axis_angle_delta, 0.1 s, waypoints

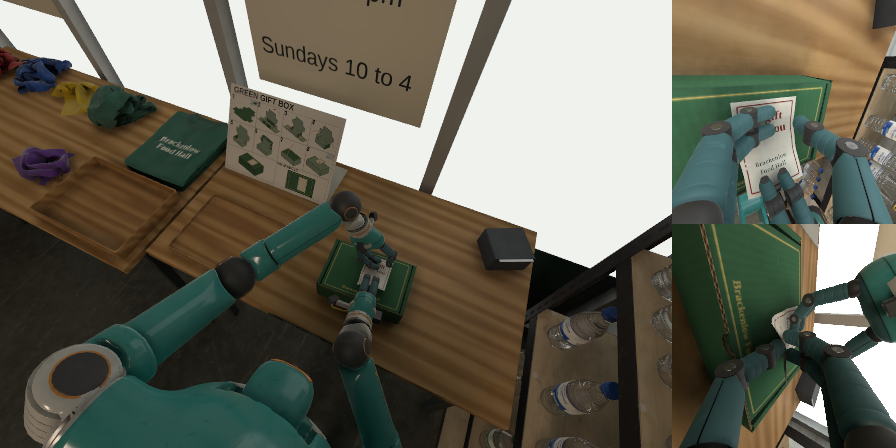R 484 -46 108, 85 13 -52, 52 4 85, 0, tips 0 -7 146, 12 6 147, -12 7 146. L 561 -52 101, 4 -49 -87, 7 -87 50, 19, tips 0 18 146, 12 -17 146, -12 -17 147. Base. Camera 128 -106 904, 51 23 -83, 44 -90 2

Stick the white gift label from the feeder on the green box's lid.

right position: 0.0 0.0 0.0; rotation: -0.18 -0.91 0.38 0.4; thumb: 0.0 0.5 -0.2; index: 0.0 -0.4 -0.1; middle: 0.0 -0.2 -0.1
left position: 0.0 0.0 -0.8; rotation: -0.17 -0.72 0.68 0.1; gripper: 2.0; thumb: 0.0 0.0 0.0; index: 0.0 0.0 0.0; middle: 0.0 -0.1 0.0
base: 0.0 0.0 0.0
